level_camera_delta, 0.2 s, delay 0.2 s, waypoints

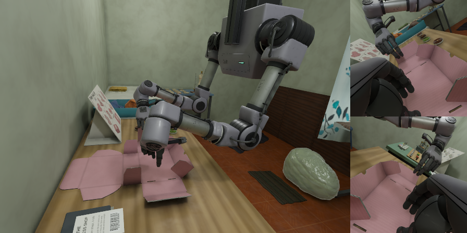R -108 368 849, 14 97 -18, 21 -20 -96, 31, tips 15 24 124, 23 70 126, 5 70 125, -11 41 65, -27 38 59. L -47 370 611, 4 97 23, 27 20 -94, 32, tips 15 -23 124, 23 -70 125, 5 -69 125, -11 -41 65, -27 -37 59. Base. Camera 1256, 2 31 95, 100 -6 0

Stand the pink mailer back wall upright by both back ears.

R450496489502497489501t500499500i500500500m500500500r500500500l500500500 L450496486504503489499t500499500i500499500m500500500r500500500l500500500 B500500500
